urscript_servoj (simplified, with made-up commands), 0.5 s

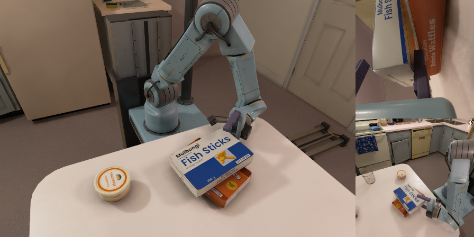R joints -14 30 27 135 138 -119 -66, 441 45 46, 48 -86 -15, -7 14 -99, 71. Torso joints 428. Camera 802 -299 519, -70 36 -62, 44 90 3
servoj([-0.2475, 0.5159, 0.4708, 2.3489, 2.4008, -2.0810, -1.1452])
rq_move(4)
set_torso([0.428])

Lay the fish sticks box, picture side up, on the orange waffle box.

servoj([-0.1322, 0.5143, 0.5994, 2.3473, 2.3577, -1.9568, -1.2464])
rq_move(0)
